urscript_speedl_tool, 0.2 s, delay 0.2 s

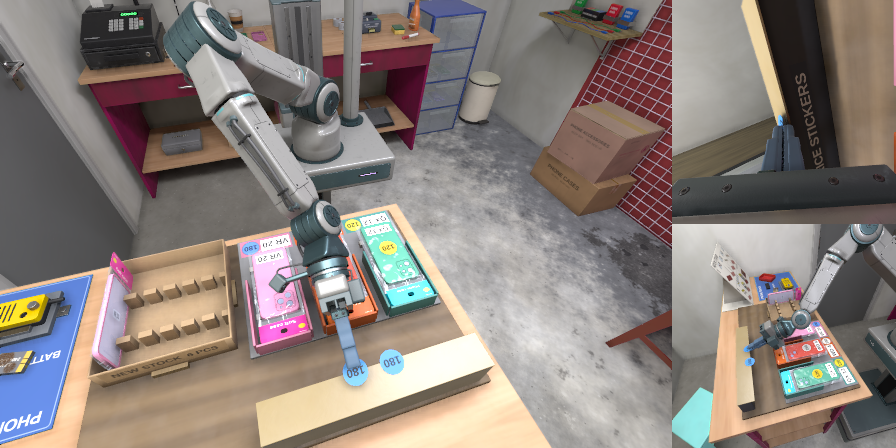R 21 494 185, 26 40 -88, 5 90 43, 0. Base. Camera 595, -1 73 69, 100 1 0

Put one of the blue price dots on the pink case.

speedl(in_tool([0.020, -0.013, -0.058, -0.36, 0.02, -0.39]), a=5)
rq_move(255)
set_base([0.000, 0.000, 0.00])
